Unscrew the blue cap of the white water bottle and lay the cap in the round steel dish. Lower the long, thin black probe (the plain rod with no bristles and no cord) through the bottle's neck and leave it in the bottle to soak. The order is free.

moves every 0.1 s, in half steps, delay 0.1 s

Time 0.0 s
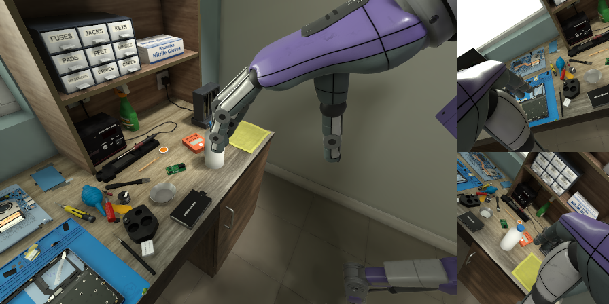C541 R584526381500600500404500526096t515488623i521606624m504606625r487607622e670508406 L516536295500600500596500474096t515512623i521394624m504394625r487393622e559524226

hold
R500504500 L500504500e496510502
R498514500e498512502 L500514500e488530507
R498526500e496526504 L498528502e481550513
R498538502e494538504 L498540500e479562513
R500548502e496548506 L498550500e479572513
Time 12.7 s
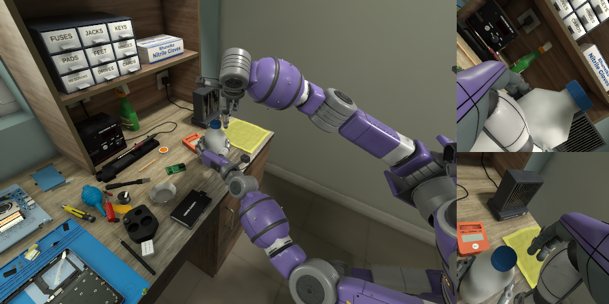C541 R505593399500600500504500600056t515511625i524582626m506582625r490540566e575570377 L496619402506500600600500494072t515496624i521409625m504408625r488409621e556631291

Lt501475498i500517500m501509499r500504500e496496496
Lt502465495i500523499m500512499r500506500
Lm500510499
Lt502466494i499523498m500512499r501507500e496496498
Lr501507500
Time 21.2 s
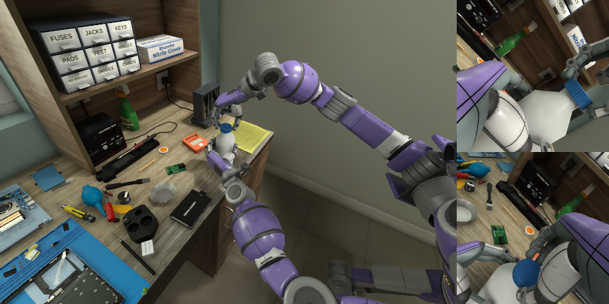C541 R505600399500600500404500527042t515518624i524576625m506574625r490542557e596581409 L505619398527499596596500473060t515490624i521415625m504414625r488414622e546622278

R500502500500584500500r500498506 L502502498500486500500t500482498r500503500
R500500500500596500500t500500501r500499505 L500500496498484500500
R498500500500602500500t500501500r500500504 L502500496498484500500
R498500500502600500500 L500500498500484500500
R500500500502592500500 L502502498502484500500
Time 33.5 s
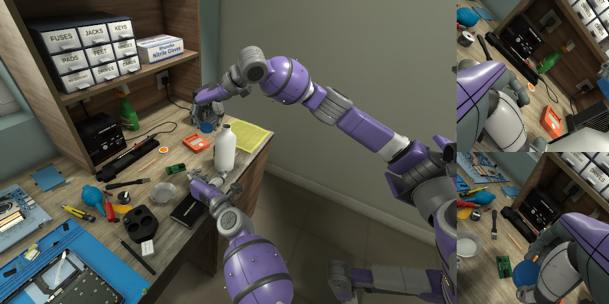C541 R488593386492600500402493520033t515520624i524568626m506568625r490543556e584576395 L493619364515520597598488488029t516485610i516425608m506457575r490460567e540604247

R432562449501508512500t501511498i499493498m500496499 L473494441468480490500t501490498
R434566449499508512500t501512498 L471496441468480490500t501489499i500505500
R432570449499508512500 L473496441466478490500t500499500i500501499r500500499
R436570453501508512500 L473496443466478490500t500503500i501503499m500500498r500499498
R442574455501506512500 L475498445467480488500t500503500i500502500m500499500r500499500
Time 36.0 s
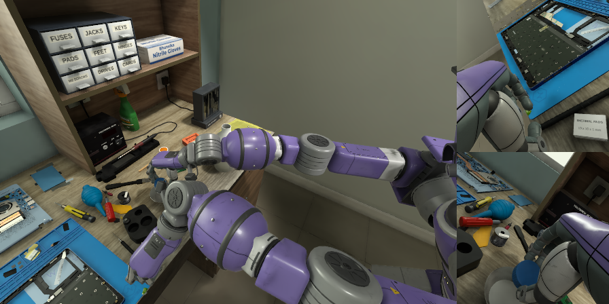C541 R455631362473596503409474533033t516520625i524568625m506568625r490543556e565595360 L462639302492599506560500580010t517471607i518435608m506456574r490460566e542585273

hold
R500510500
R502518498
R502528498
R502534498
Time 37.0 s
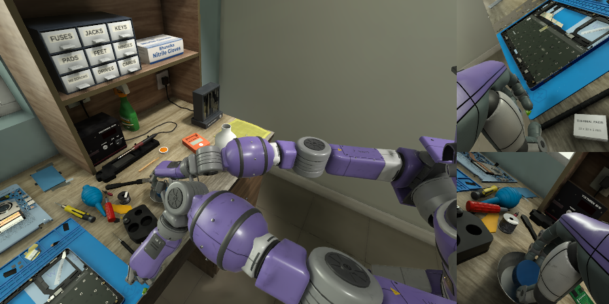C541 R456641362473596503409474533033t516520625i524568625m506568625r490543556e566600363 L462639302492599506560500580010t517471607i518435608m506456574r490460566e542585273

hold
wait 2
Rt500504499i499498499m500499499
Rt501500500i500499500m500499500
Rt500499500i500501500m500501500
R502500500500498500500t500498500i500502500m500502500
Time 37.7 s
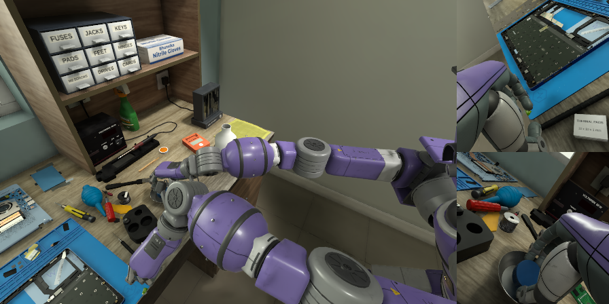C541 R456641362473596503409474533034t516519624i524569625m506568625r490543556e566600363 L462639302492599506560500580010t517471607i518435608m506456574r490460566e542585273

R510494498t500498500i500502500m500503500
R522484499t500497500i500503500m500503500
R530466497t500498500i500504500m500504500r500499501
R532450500498502498500t499500500i500504500r500498504
R524430499498502496500t500502500m500503500r500499505
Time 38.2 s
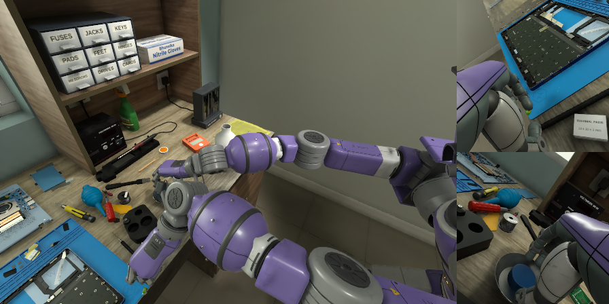C541 R460638362473596503409474532041t516516625i524572625m506572625r490543557e568599372 L462639302492599506560500580010t517471607i518435608m506456574r490460566e542585273

R518418497r500499506
R522408499500500494500t500502500r500499505
R530410505498502492500r500499504
R543416514498502492500
R559430523500502492500
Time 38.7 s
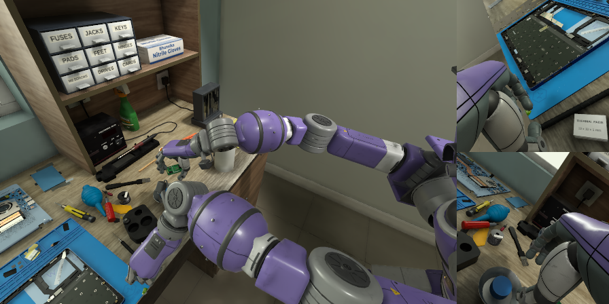C541 R466617362477597502409478534041t515519625i524575625m506575625r490540565e571587377 L462639302492599506560500580010t517471607i518435608m506456574r490460566e542585273

R574440534500502492500
R582450540498502492500
R588454542498502492500
R592456545498502492500
R594456545498502492500
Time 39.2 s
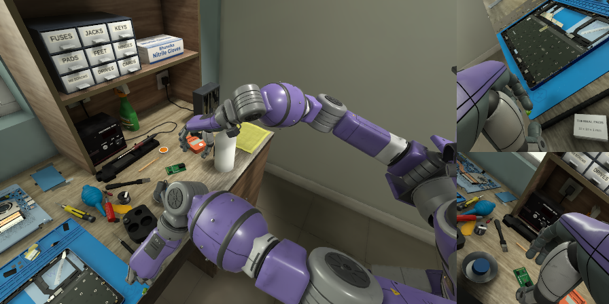C541 R485602370483598502408483536041t515519625i524575625m506575625r490540566e581579393 L462639302492599506560500580010t517471607i518435608m506456574r490460566e542585273

R594456545498502492500
R592458547498502492500
R592462547498502492500
R594466551498502490500
R592472552498500490500
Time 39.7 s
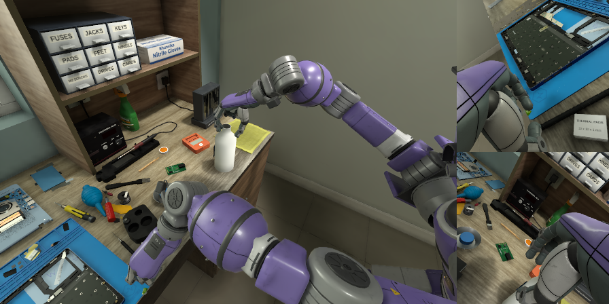C541 R509591382488599502408489538041t515519625i524575625m506575625r490540566e597576408 L462639302492599506560500580010t517471607i518435608m506456574r490460566e542585273

R591476556498500492500
R595480559498502492500
R595480559498502492500
R593480559500502492500
R583482554500502492500
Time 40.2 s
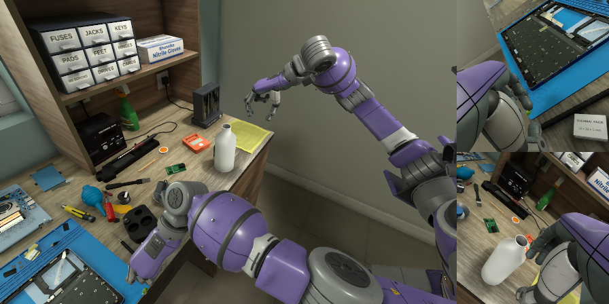C541 R533585396495600501408495539041t515519625i524575625m506575625r490540566e615576418 L462639302492599506560500580010t517471607i518435608m506456574r490460566e542585273

R568486543498502492500
R550490532
R533494522500500496500
R515498511
R504498502
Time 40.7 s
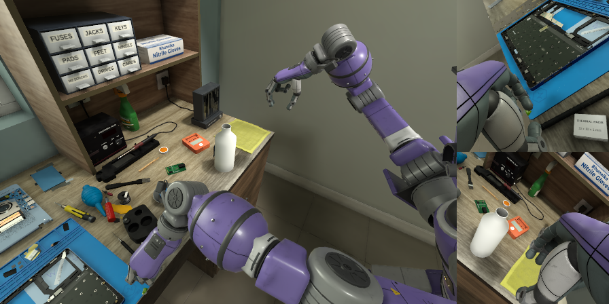C541 R550581407499600500408499540041t515519625i524575625m506575625r490540566e627578422 L462639302492599506560500580010t517471607i518435608m506456574r490460566e542585273

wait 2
R500500500
hold
L500506502
L500516502
L500528502
L498534500
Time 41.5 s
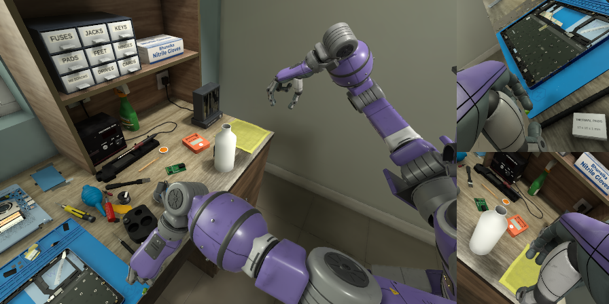C541 R550581407500600501408500540041t515519625i524575625m506575625r490540566e627578422 L462640302492599506560500580010t517471607i518435608m506456574r490460566e542586273

L498534500
L500528502
L500524502
L500520500
L500514500
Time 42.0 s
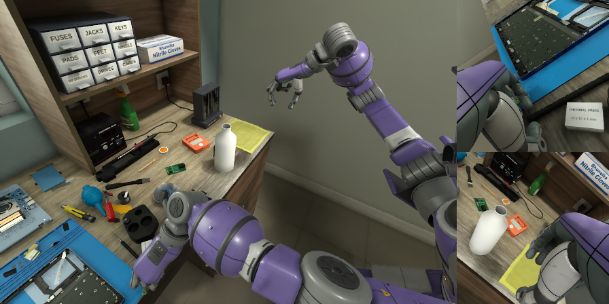C541 R550581407500600501408500540041t515519625i524575625m506575625r490540566e627578422 L462648302492599506560500580010t517471607i518435608m506456574r490460566e542591274

L500510500
hold
Li499500502
hold
L502510500i499499502
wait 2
Lt500497500i500502501
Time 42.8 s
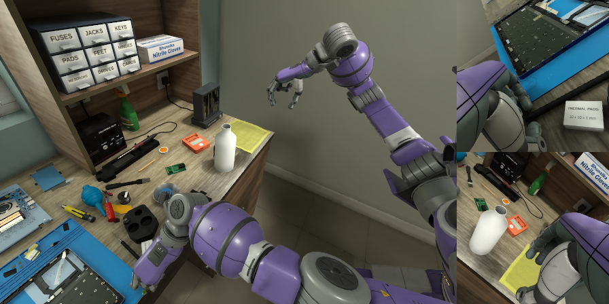C541 R550581407500600501408500540041t515519625i524575625m506575625r490540566e627578422 L462649302491599506560501580009t517471607i518436607m506456574r490460566e541591274

L502508500t500495500i500504501
hold
Lt500497500i500504501
Lt500498500i500504501
Li501505500
Lt500498500i501505500
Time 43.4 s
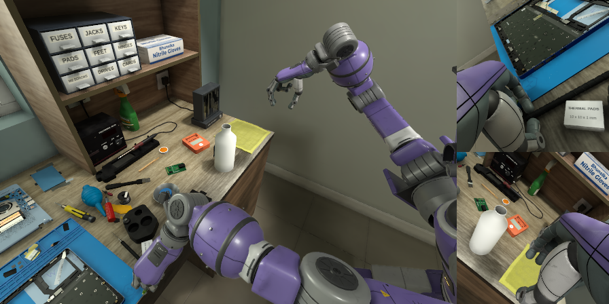C541 R550581407500600501408500540041t515519625i524575625m506575625r490540566e627578422 L462649302491599506560501580001t517465606i518441608m506456574r490460566e541591274

Lt500498500i501505500
L502506502t500501500i500501500
L502504504t500497497i500504497m500500499r500500499
L502502504t501493495i501508495m500500497r500500497
L500500502t501490494i502510494
L500496500m500500497r500500497
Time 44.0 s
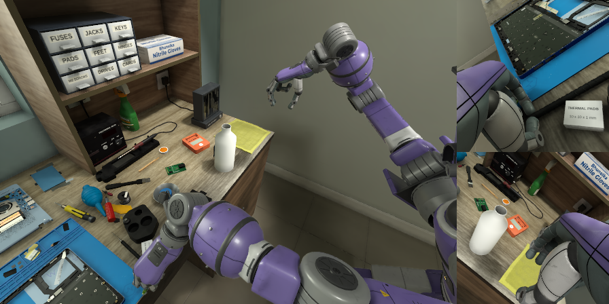C541 R550581407500600501408500540041t515519625i524575625m506575625r490540566e627578422 L462649302491599506559500580000t518464605i519445607m506456573r490460565e541591274

L500490500t501490496i502510495m500500497r500500497
L500474500m500500497
L500458500i502510494m500500497r500500497
L500438500t501490495m500500497
L500430500m500500497r500499497
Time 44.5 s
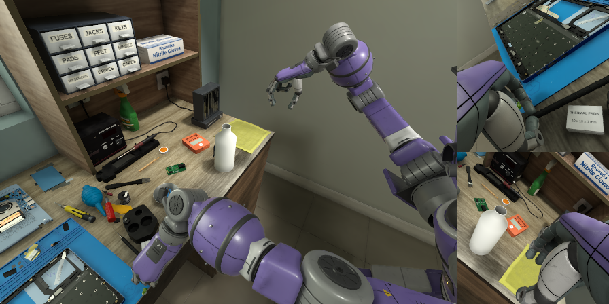C541 R550581407500600501408500540041t515519625i524575625m506575625r490540566e627578422 L462644302492599506560500580000t518463606i519446608m506456568r490459561e542589274

L500436500
L500452500m500500497r500499498
L500476500e504484510
L500492500m500499498r499499498
hold
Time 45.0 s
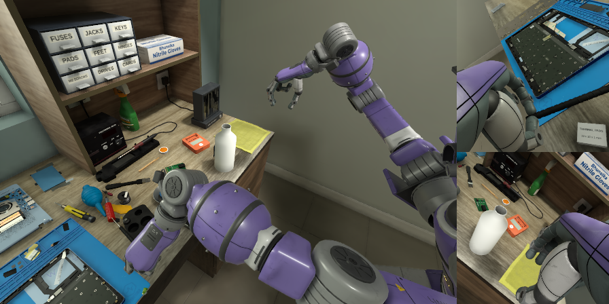C541 R550581407500600501408500540041t515519625i524575625m506575625r490540566e627578422 L462630302492599506560500580000t518463606i520445608m506456564r490458557e543583275

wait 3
Lt502490495r500502501
hold
hold
Li501511493r500502501
hold
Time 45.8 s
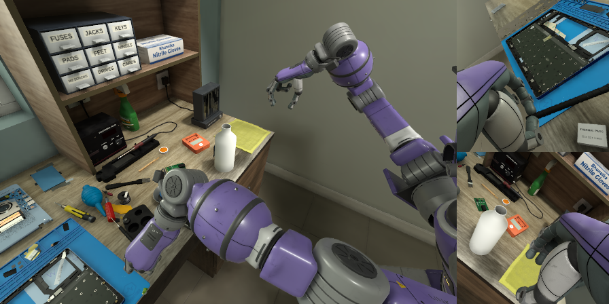C541 R550581407500600501408500540041t515519625i524575625m506575625r490540566e627578422 L462630302492599506560500580000t518463606i520445608m506455563r489459557e543582275

Lr501502501
hold
hold
hold
L502494504498504502500
L504488508494508504500
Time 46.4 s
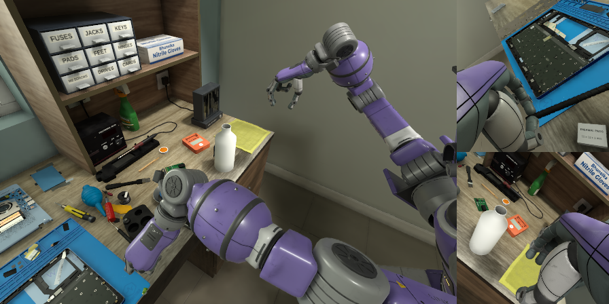C541 R550581407500600501408500540041t515519625i524575625m506575625r490540566e627578422 L462630302492599506560500580000t518463606i519446608m506455563r490462558e543582275

L507476516490512506500
L511468523488518509500
L515458531483524513500
L516454533481528515500e503472484
L518450537479528515500e503482488
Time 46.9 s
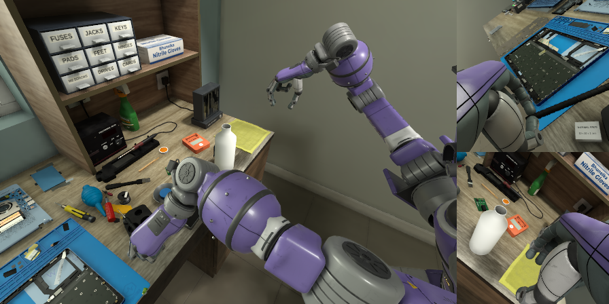C541 R550581407500600501408500540041t515519625i524575625m506575625r490540566e627578422 L464624306485599498569512571000t518463606i519446608m506455563r490462558e544576273

L516450535479528515500e502484490
L518452535479530515500e502482492
Re502498500 L518452535479530515500e504482490
L518450533479528515500e502486492
L516452533479528515500e502488494
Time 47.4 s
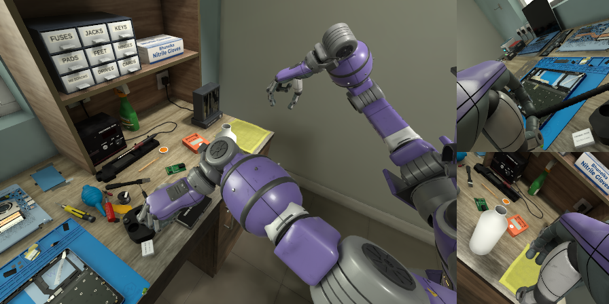C541 R550581407500600501408500540041t515519625i524575625m506575625r490540566e627578422 L468611315470594486582533547000t518463606i519446608m506455563r490462558e545572270

L518454537479530515500e500494492
L518458537479528515500e500496496
L520460539479528515500e500498496
L522462543479528515500e502498496
L524466545479530515500e498502502
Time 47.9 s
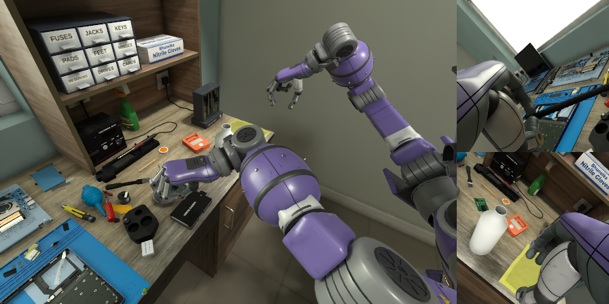C541 R550581407500600501408500540041t515519625i524575625m506575625r490540566e627578422 L472599324453586478584551518000t518463606i519446608m506455563r490462558e545570269

L524466545479530515500e498504498
L524466545479528515500e498508498
L522468543479528515500e500502500
L522468545479530515500e500498504
L522466543479528515500e500500502
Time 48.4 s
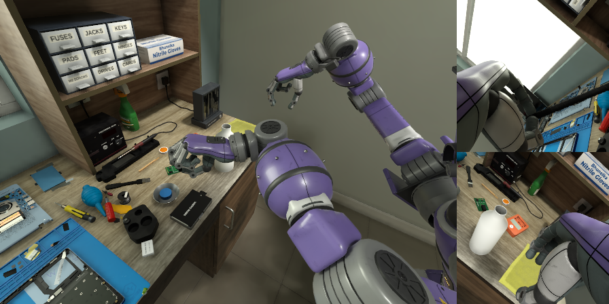C541 R550581407500600501408500540041t515519625i524575625m506575625r490540566e627578422 L477589336437574477577562485000t518463606i519446608m506455563r490462558e545570269

L524466543481528515500e500500498
L524470545479530515500
L522466545479530515500e500500496
L522466543479530515500
L522468541479528515500
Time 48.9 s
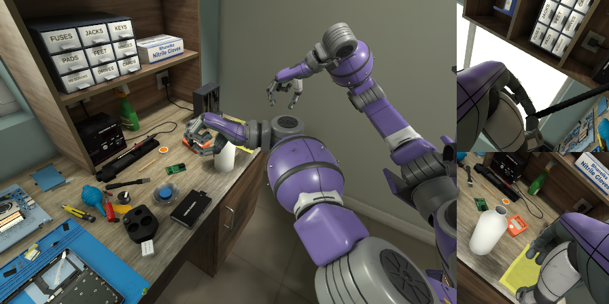C541 R550581407500600501408500540041t515519625i524575625m506575625r490540566e627578422 L483580348422560483561565455000t518463606i519446608m506455563r490462558e545570269

L524466543479528515500
L524466545479530515500e500500500
L522464543479530515500e498504500
L520468541479530515500
L522466543479530515500
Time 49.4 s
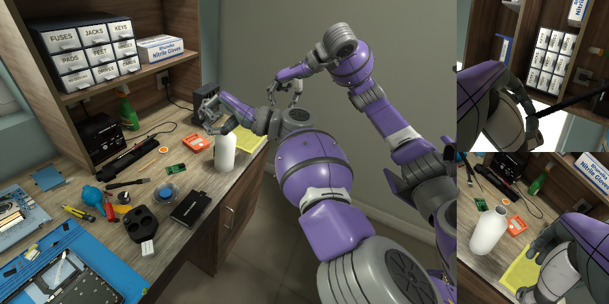C541 R550581407500600501408500540041t515519625i524575625m506575625r490540566e627578422 L488571359412547494538561430000t518463606i519446608m506455563r490462558e546569269

L522466541481530515500e502496502
L522464543481530515500e502498506
L520466541479530515500e504494506
L520464543479530515500e506492510
L520466541479528515500e505496512
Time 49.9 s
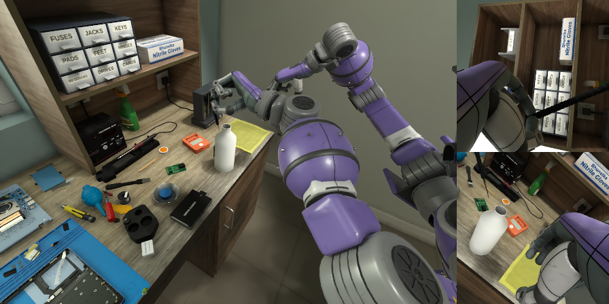C541 R550581407500600501408500540041t515519625i524575625m506575625r490540566e627578422 L493561371407535510509549413000t518463606i519446608m506455563r490462558e547566271

L520468541479528515500
L520470541479530515500e511484517
L520472543479530515500e513486519
L522478547479530515500e513494527
L522486547479528515500e513498531
